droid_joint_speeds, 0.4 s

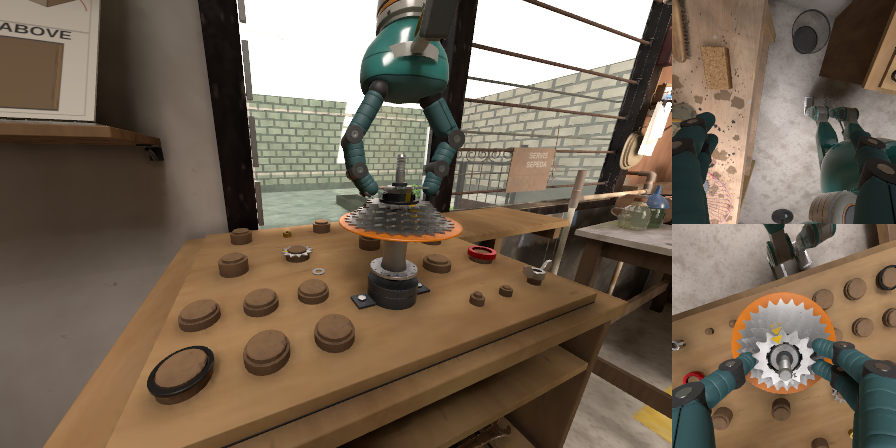R joints 106 89 -67 128 114 -89 -3, 368 -235 155, -12 8 -99, 40 92 2, 54, tips 0 -36 145, 12 35 147, -12 35 147. L joints 59 137 -7 111 -39 102 -63, 301 367 361, 0 0 -100, 0 -100 0, 126, tips 0 75 145, 12 -74 147, -12 -74 147. Torso joints 405. Base. Head -30 16. Camera 180 -47 180, 83 -48 -27, -50 -87 0

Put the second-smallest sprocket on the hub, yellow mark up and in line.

[0.00, 0.01, 0.00, 0.05, -0.03, 0.03, 0.03, 0.69, 0.000, 0.000, 0.000, 0.000, 0.000, 0.000, 0.000, 0.000, 0.000, 0.00, 0.00, 0.00, 0.00, 0.00, 0.00, 0.00, 0.00, 0.000, 0.000, 0.000, 0.000, 0.000, 0.000, 0.000, 0.000, 0.000, 0.000, 0.000, 0.000, 0.000, 0.00, 0.00]
